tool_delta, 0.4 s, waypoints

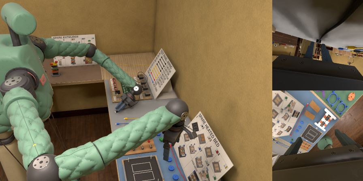R 164 812 756, 0 100 0, -49 0 -87, 110. L -119 1222 1533, -69 57 -46, 55 0 -83, 25. Base. Camera 1246, 1 56 83, 100 -2 0

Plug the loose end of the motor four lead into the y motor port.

R501500501 L507500509499500500475 B500500500
